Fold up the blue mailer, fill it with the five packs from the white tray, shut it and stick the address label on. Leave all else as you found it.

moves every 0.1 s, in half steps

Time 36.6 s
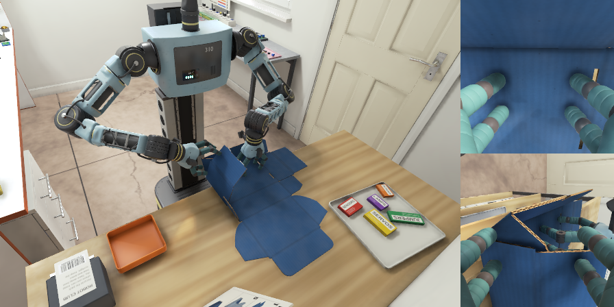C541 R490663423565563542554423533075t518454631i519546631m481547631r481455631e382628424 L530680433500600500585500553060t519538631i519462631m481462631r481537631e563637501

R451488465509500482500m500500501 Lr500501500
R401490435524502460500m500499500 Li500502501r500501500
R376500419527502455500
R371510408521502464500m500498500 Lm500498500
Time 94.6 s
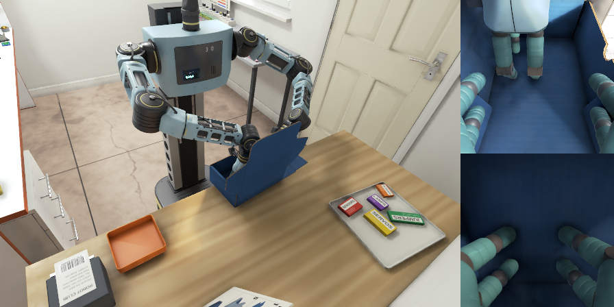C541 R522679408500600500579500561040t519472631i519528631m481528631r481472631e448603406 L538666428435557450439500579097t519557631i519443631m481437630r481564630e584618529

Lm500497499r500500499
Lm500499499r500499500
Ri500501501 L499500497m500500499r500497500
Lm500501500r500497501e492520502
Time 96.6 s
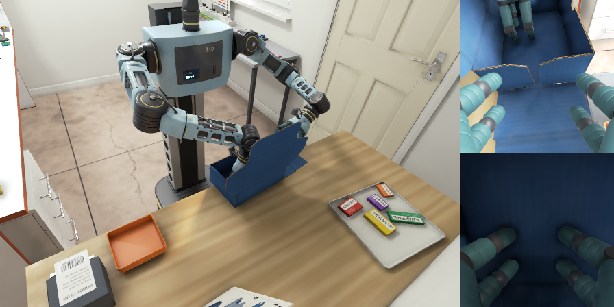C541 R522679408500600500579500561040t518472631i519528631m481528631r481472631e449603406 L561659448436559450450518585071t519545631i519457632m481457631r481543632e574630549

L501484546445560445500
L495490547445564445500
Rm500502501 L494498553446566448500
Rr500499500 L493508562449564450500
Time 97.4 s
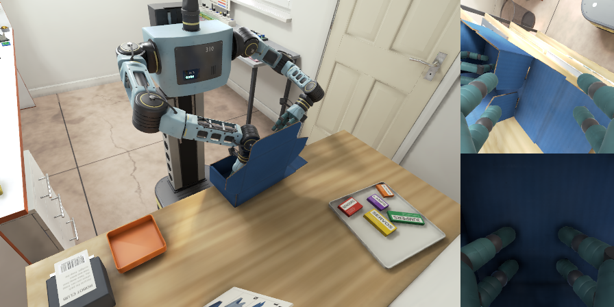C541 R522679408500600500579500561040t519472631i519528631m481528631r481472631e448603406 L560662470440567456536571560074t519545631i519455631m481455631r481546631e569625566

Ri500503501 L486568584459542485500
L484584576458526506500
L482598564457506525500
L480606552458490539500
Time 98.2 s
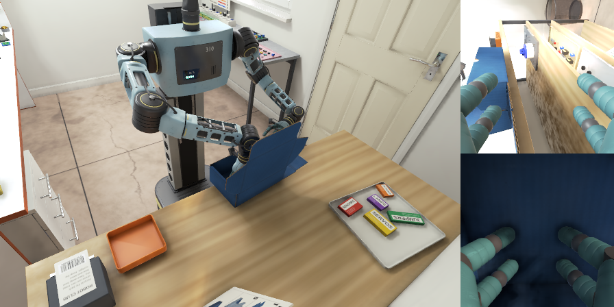C541 R522679408501600500579500561040t519472631i519528631m481528631r481472631e448603406 L555691486436525428518597516074t519545631i519455631m481455631r481546631e540643572

L490572479469442525500
Rt499500501i500504501 L498560470472448520500
L507542459477460516500
Rr500499501 L517526449483472511500
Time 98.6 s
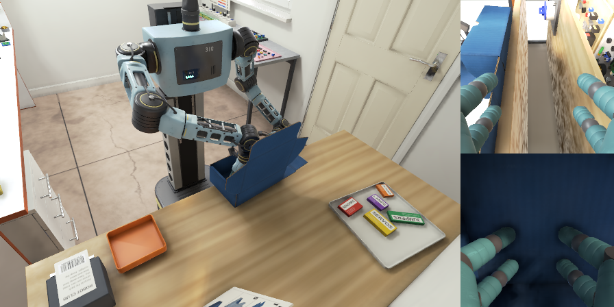C541 R522679408501600500579500561040t519472631i519528631m481528631r481472631e448603406 L555701482459503409502600502074t519545631i519455631m481455631r481546631e527652563

L527510441488484507500
L533500435492492504500e526518453
L530494443495498504500
L520496463
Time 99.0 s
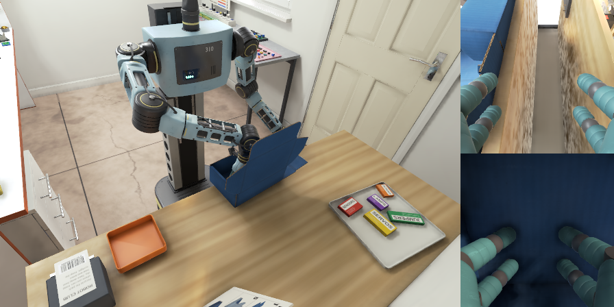C541 R522679408500600500580500561040t518472631i519528631m481528631r481472631e448603406 L560702473465495406499600495074t519545631i519455631m481455631r481546631e530656555

hold
hold
Rm500502500r500499500
Rt500499501 L500500500
hold
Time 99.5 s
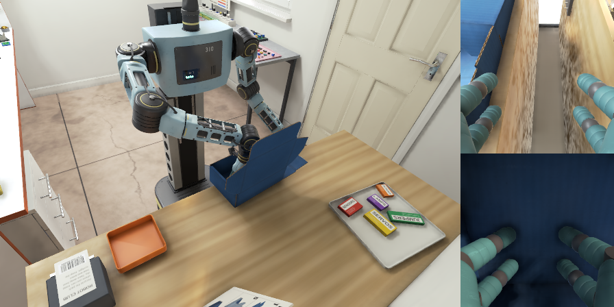C541 R522679408500600500579500561040t518472631i519528631m481528631r481472631e448603406 L561701470465495406498600495074t519545631i519455631m481455631r481546631e531656553

hold
Rt500498500
L500502500
hold
Rm500502501
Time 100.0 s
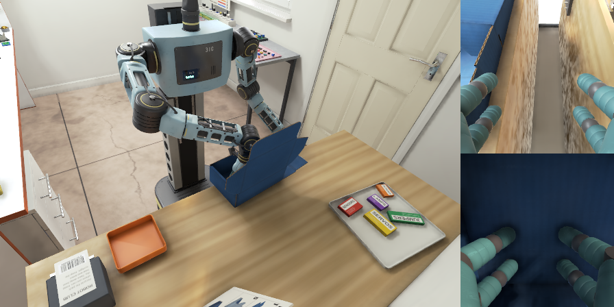C541 R522679408500600500579500561040t519472631i519528631m481528631r481472631e448603406 L562702470465495406498600495074t519545631i519455631m481455631r481546631e531656553

hold
hold
L500462500501502498500
L500426500504508498500
Rr500500501 L495400497508514496500
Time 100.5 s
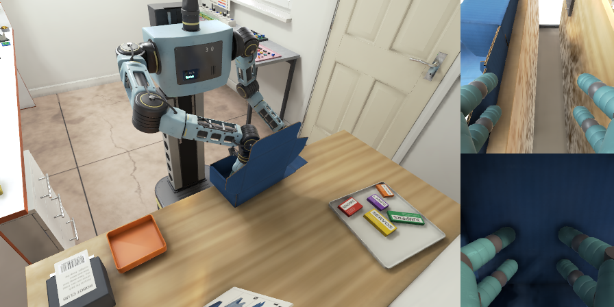C541 R522679408500600500579500561040t519472631i519528631m481528631r481471631e448603406 L562697470464496407499600496074t519545631i519455631m481455631r481546631e530655557

L488392492511518495500
L478390486514522493500e525464557
Rt500499501 L469392477518528490500
Rr500501500 L457400467523534487500
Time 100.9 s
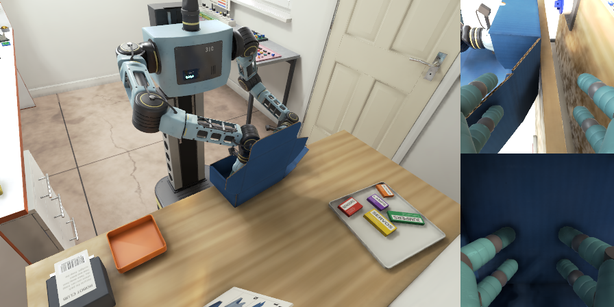C541 R522679408500600500579500561040t519472631i519528631m481528631r481472631e448603406 L559679468453506412503600505074t519545631i519455631m481457631r481546631e534649566

Ri500504502 L445408459526538482500m500497500
L435422450529540478500m500496500
L429434444532540473500
L430454442536538466500m500496500
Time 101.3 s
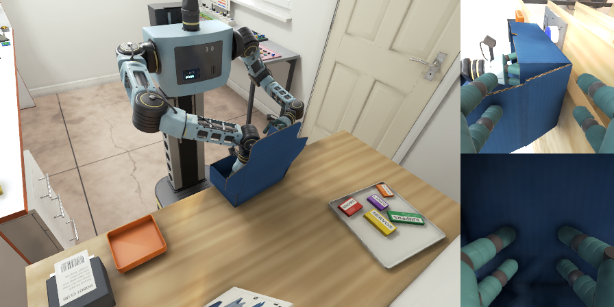C541 R522679408500600500579500561040t519472631i519528631m481528631r481472631e448603406 L548666461437526427517596520074t519545631i519455631m481455631r481546631e547643567

Ri500505501 L436470444539536459500
L452488445543528452500
L473502446546520444500
L496510445549510439500
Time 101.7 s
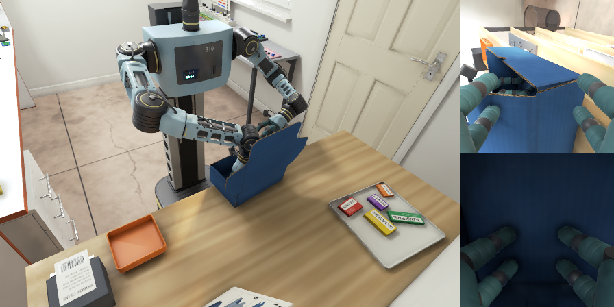C541 R522679408500600500579500561040t519472631i519528631m481528631r481472631e448603406 L539663452436558450546581536074t519545631i519455631m481453631r481546631e565638555

L514516442549504436500
Rt500498500 L526520445550500435500m500501500
L530526450548498434500m500502500
L527530458546498437500i500497500m500502500
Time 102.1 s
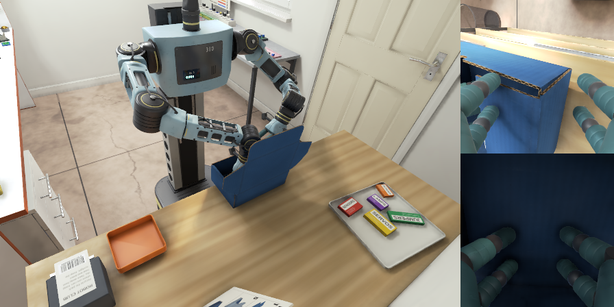C541 R522679408500600500579500561041t518471631i519529631m481528631r481471631e449603406 L543667444462588472571547553071t519545631i519458631m481452631r481546631e573636533

R495516504 L521538468541498441500i500496500m500503500
Ri500503501m500501500 L522550474536494445500i500495500
Rt501500501 L523562477532492452500i500494501m500503500
R505508489 L505506489501500503500t500499500m500505500r500499500
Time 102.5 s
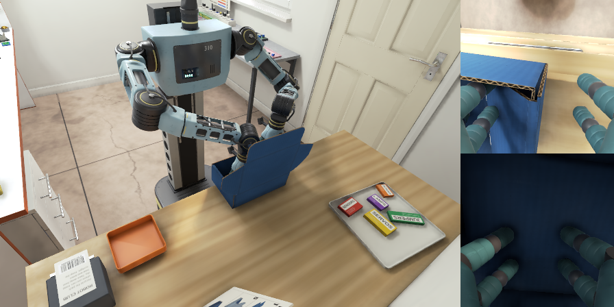C541 R521679410501600499579500561043t518470631i519530631m481529632r481472631e449604406 L546671443487599490581516557074t519545631i519455630m481452631r481546631e572635517

Rt500501501i500502501 Li500499501m500506500
Ri500500501m500499500r500499500 Li500502500m500506501
Ri500499500 Li500503500m500506501r500499500
Ri500499500 L496498502
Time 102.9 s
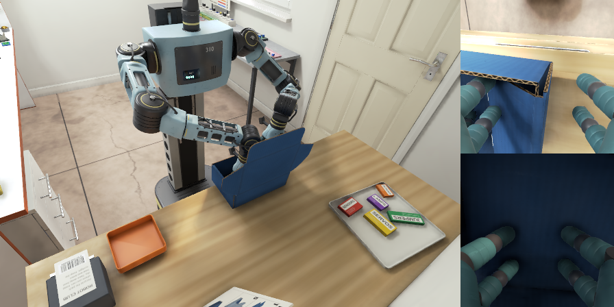C541 R522679408500600500579500561043t519471632i519530632m481529631r481472631e449603406 L545670442482598489580521555074t519545631i519454631m481455631r481545631e573635520

Rt499500500i500499500m500499500
R498512499i500498500 Lt500501500i500499500m500503501r500501500
R498520499 Li500499500
R498528499i500498500 L501502498m500502500
